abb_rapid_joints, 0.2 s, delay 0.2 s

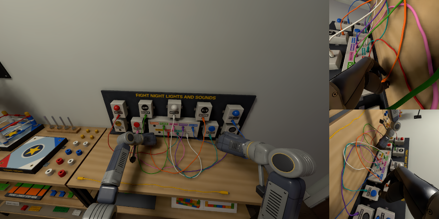R joints 24 28 -6 123 40 -97 -82, 496 -228 215, 73 -23 -65, 31 95 0, 7, tips 15 31 125, 15 63 125, 7 43 74, -10 40 66, -21 39 59. L joints 8 34 -8 68 40 -62 -101, 660 143 13, 63 11 -77, -17 99 0, 8, tips 15 -31 124, 15 -64 126, 6 -44 74, -10 -40 66, -21 -39 60. Torso joints 544. Base. Camera 122 7 627, 84 7 -54, 8 -100 0
T_ROB_R: MoveAbsJ [23.9,27.8,-5.9,122.9,39.9,-97.3,-81.8], vmax, fine, tool0;
T_ROB_R: g_MoveTo 7.3;
T_ROB_R: Set_thumb [14.9,30.7,124.7];
T_ROB_R: Set_index [15.4,63.1,125.3];
T_ROB_R: Set_middle [6.7,43.1,73.9];
T_ROB_R: Set_ring [-10.0,40.3,66.0];
T_ROB_R: Set_little [-21.3,39.2,59.5];
T_ROB_L: MoveAbsJ [7.8,34.0,-7.6,67.5,40.0,-61.9,-100.8], vmax, fine, tool0;
T_ROB_L: g_MoveTo 7.7;
T_ROB_L: Set_thumb [15.0,-31.1,124.0];
T_ROB_L: Set_index [15.1,-63.6,125.6];
T_ROB_L: Set_middle [6.5,-43.9,74.4];
T_ROB_L: Set_ring [-9.7,-40.3,65.6];
T_ROB_L: Set_little [-21.2,-39.0,59.5];
Set_torso [544.1];
Set_base [0.0,0.0,0.0];

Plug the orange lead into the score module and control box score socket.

T_ROB_R: MoveAbsJ [23.8,27.9,-5.9,122.8,39.9,-97.3,-81.8], vmax, fine, tool0;
T_ROB_R: Set_thumb [15.0,30.8,124.8];
T_ROB_R: Set_index [14.9,62.9,125.2];
T_ROB_R: Set_middle [6.6,43.5,73.1];
T_ROB_R: Set_ring [-10.0,40.3,66.1];
T_ROB_R: Set_little [-21.5,39.6,59.1];
T_ROB_L: MoveAbsJ [7.8,34.0,-7.6,67.2,40.0,-61.9,-100.9], vmax, fine, tool0;
T_ROB_L: g_MoveTo 0.0;
T_ROB_L: Set_thumb [15.0,-36.3,124.1];
T_ROB_L: Set_index [16.2,-56.4,125.4];
T_ROB_L: Set_middle [6.4,-43.8,74.4];
T_ROB_L: Set_ring [-9.8,-40.4,66.3];
T_ROB_L: Set_little [-20.5,-39.0,59.1];
Set_base [0.2,0.0,0.0];
